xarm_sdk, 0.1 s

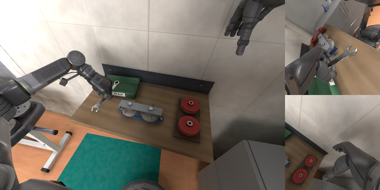R 472 -160 1264, 0 0 -100, 100 0 0, 96, tips 15 -12 123, 21 106 124, 4 106 125, -13 107 122, -28 104 102. L 449 292 938, 11 -5 -99, 24 97 -2, 5, tips 18 -32 107, 18 -60 108, 7 -44 63, -10 -42 56, -22 -41 52. Base. Head 14 46. Camera 80 0 1415, 66 18 -73, 24 -97 -2
right.set_servo_cartesian([472.3, -159.5, 1264.0, 179.9, 0.0, 90.0])
right.set_gripper_position(850)
right.move_thumb(14.9, -12.0, 123.1)
right.move_index(21.1, 105.7, 124.2)
right.move_middle(3.9, 106.3, 125.3)
right.move_ring(-12.5, 106.7, 121.6)
right.move_little(-28.2, 104.4, 102.2)
left.set_servo_cartesian([449.0, 292.5, 938.0, -178.8, 6.9, 166.5])
left.set_gripper_position(45)
left.move_thumb(18.1, -32.1, 106.5)
left.move_index(18.1, -59.9, 107.8)
left.move_middle(6.6, -44.4, 63.4)
left.move_ring(-9.8, -42.1, 56.4)
left.move_little(-21.6, -41.0, 51.8)
base.move(0.0, 0.0, 0.0)
head.move(14.0, 45.9)

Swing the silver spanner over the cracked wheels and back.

right.set_servo_cartesian([472.6, -159.9, 1263.8, 179.9, 0.0, 90.0])
left.set_servo_cartesian([456.6, 269.4, 959.7, -178.9, 0.5, 166.3])
left.set_gripper_position(0)
left.move_thumb(18.4, -37.2, 104.0)
left.move_index(19.2, -53.4, 104.8)
left.move_middle(6.6, -44.3, 63.3)
left.move_ring(-9.9, -42.2, 56.0)
left.move_little(-21.2, -40.9, 51.9)
base.move(0.1, 0.0, 0.0)
